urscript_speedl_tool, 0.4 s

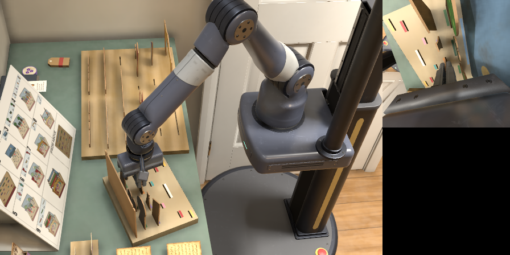R -65 1212 890, 0 100 0, -90 0 -43, 4. Base. Camera 1283, 4 74 67, 100 -6 0

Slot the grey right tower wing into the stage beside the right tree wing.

speedl(in_tool([0.001, 0.000, -0.015, 0.00, 0.00, 0.00]), a=5)
rq_move(214)
set_base([0.000, 0.000, 0.000])
